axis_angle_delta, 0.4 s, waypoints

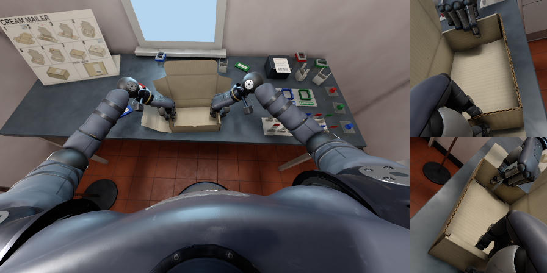R 481 -113 811, 0 2 -100, 14 99 2, 9, tips 15 30 124, 15 64 125, 6 43 73, -10 40 66, -21 39 59. L 495 111 800, -24 -6 -97, -25 97 0, 0, tips 15 -39 124, 17 -51 125, 6 -45 62, -10 -43 56, -22 -42 50. Base. Camera 110 -8 1385, 42 -5 -90, -12 -99 0

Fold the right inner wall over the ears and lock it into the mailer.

right position: 0.0 0.0 -1.5; rotation: -0.76 0.64 0.14 0.2; gripper: 0.1; thumb: 0.0 0.5 0.0; index: 0.1 -0.8 0.0; middle: 0.0 0.0 0.2; ring: 0.0 0.0 0.0; little: 0.0 0.1 -0.1
left position: -0.1 0.2 -0.3; rotation: 0.25 0.91 0.33 0.8; thumb: 0.9 -2.1 -1.0; index: 0.4 1.9 -0.8; middle: 0.0 0.0 0.0; ring: 0.0 0.0 0.0; little: 0.0 0.0 0.1
base: 0.0 0.0 0.0
